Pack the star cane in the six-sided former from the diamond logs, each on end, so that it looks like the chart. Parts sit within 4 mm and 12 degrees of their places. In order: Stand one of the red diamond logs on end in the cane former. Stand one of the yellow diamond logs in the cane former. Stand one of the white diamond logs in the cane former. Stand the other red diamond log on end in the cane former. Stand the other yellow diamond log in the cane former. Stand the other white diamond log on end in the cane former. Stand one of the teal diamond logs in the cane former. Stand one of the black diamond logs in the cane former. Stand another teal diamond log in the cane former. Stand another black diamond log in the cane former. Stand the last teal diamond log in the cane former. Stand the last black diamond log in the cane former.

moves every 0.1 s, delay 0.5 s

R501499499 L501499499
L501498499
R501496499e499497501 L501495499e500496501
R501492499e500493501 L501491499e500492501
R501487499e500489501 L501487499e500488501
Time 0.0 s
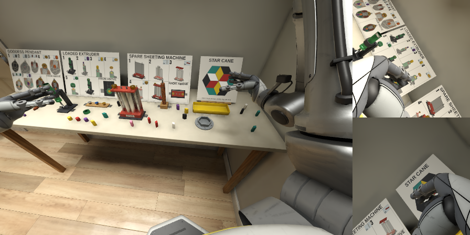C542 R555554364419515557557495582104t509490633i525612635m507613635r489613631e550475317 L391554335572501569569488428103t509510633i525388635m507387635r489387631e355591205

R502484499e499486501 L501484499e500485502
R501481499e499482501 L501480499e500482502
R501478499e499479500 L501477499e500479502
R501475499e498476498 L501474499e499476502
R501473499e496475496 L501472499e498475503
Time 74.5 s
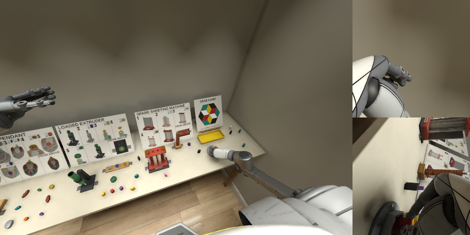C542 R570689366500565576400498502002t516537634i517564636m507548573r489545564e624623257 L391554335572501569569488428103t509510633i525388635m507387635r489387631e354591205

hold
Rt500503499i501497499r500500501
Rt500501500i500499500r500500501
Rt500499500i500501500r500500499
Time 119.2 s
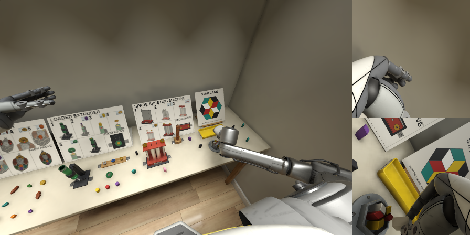C542 R576658370544588514470500595001t517538634i517563635m507548568r489546561e631605284 L391554335572501569569488428103t509510633i525388635m507387635r489387631e355591205

R501508499
R500508500501500501500
R500508499
R500508498
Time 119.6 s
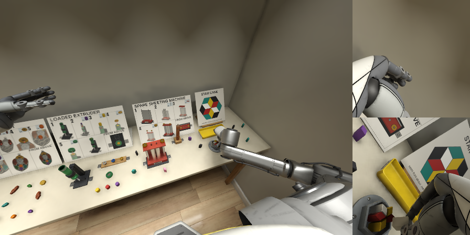C542 R577660370540590515472496596001t517538634i517563635m507548568r489546561e631606282 L391554335572501569569488428103t509510633i525388635m507387635r489387631e355591205

R501507499
R501506499
R500505499
R500504499
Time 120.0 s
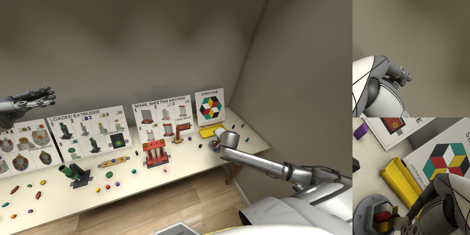C542 R577664370538591516473495596001t517538634i517563635m507548568r489546561e630608280 L391554335572501569569488428103t509510633i525388635m507387635r489387631e355591205

hold
hold
Rt501509497i501492498r500501499
Rt500503499i500497499r500501500
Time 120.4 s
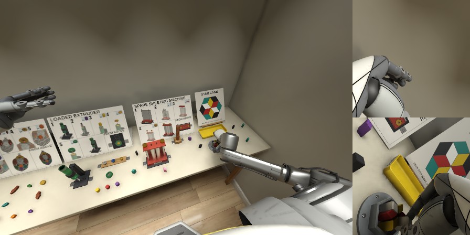C542 R577667370538591516473495596001t517538634i517563635m507548568r489546561e629610279 L391554335572501569569488428103t509510633i525388635m507387635r489387631e355591205

Rt500499500i500500499r500499500
Ri500501500r500499501
Rt500499500
Ri500501500
